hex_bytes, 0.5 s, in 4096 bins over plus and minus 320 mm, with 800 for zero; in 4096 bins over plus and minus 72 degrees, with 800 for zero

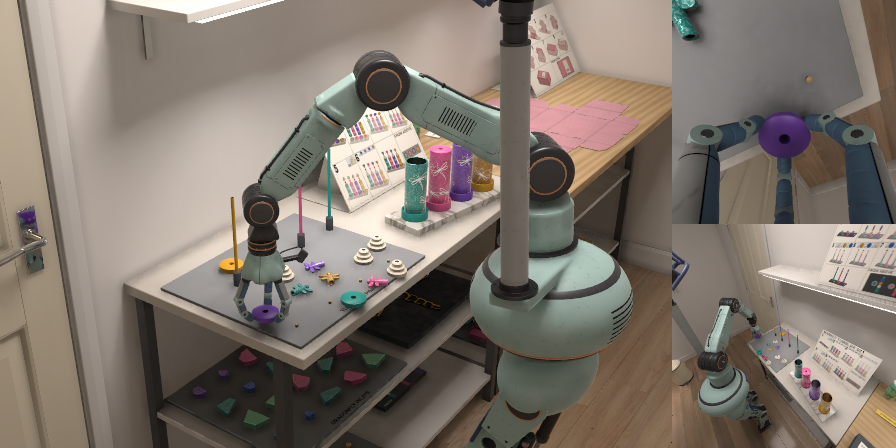R -157 1010 1632, 0 100 0, -9 0 -100, 51, tips 0 -33 146, 30 17 146, -28 17 146. Base. Camera 1057, 0 44 90, 100 0 0

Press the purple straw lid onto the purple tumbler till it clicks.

95D5826807D38A298ABF3800800800800800800800800800800800800
